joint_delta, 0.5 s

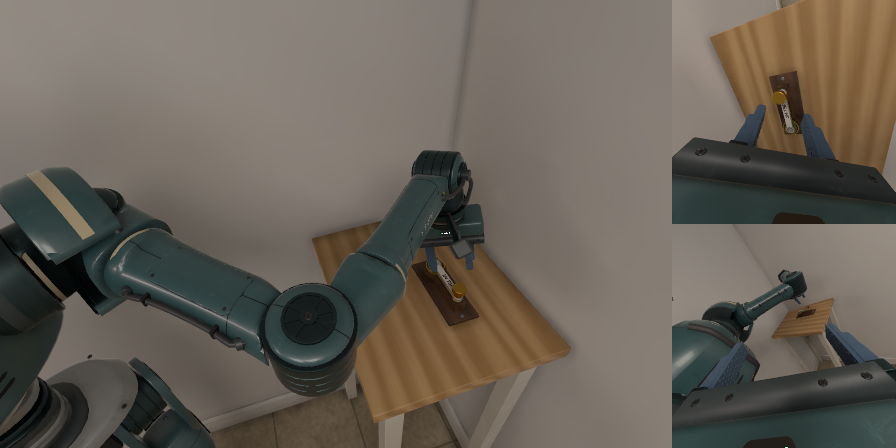R joints 22 28 8 139 -68 81 -1, 288 -95 365, -1 99 -12, 94 -3 -33, 110. L joints 83 9 87 90 106 85 -159, 356 633 152, 14 18 -97, -86 -47 -21, 50. Torso joints 495. Base. Camera 505 186 631, -53 55 -64, 77 64 -8

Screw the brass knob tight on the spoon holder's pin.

L498487500527512492485500 B500500500
